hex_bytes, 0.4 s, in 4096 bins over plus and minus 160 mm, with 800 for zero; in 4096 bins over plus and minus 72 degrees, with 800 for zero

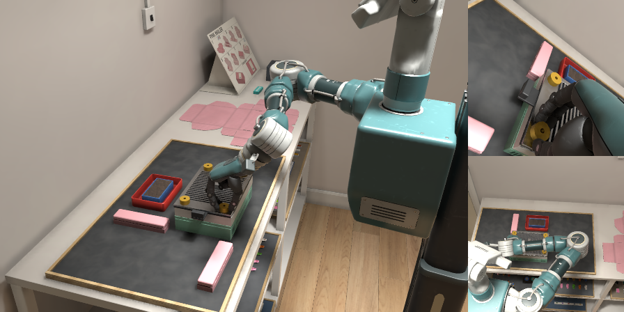R -13 633 916, -1 100 -1, -93 0 36, 18, tips 13 29 124, 24 62 125, 6 62 125, -10 43 56, -22 42 51. Base. Camera 743, 1 48 88, 100 -2 0

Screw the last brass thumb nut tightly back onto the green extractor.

80E7FB8017FF7F693EF9A8168037FF800800800800800800800800800800800800800800800
